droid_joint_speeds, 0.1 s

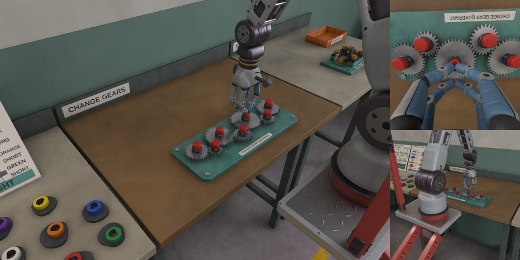R joints 2 24 129 1 26 -94, 677 -13 72, 0 1 -100, -1 100 1, 0, tips 19 -8 146, 18 8 146, -18 7 145, -18 -7 145. Torso joints 450. Base. Camera 168 626 608, 60 -50 -62, -65 -76 0

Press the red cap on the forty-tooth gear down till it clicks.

[0.01, 0.12, 0.01, 0.00, -0.13, -0.01, 1.00, 0.000, 0.000, 0.000, 0.000, 0.000, 0.000, 0.000, 0.000, 0.000, 0.000, 0.000, 0.000, -0.001, 0.000, 0.000, 0.00]
